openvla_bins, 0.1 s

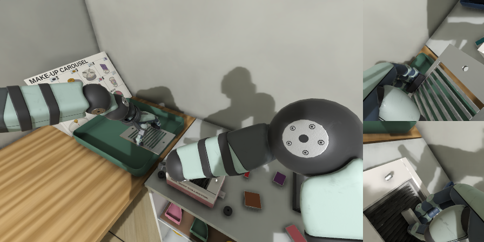R 54 178 602, 4 75 66, 39 -62 68, 1, tips 12 30 104, 20 45 104, 6 43 104, -8 36 47. L -118 48 622, -1 76 65, -50 56 -66, 81, tips 12 19 99, 18 -94 101, 3 -93 104, -10 -94 101. Base. Camera 592, 0 -76 -65

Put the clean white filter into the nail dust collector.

128 130 129 128 128 128 0 128 128 128 128 128 128 128 128 128 128 128 128 128 128 128 128 128 128 255 128 128 128 128 128 128 128 128 128 128 128 128 128 128 128
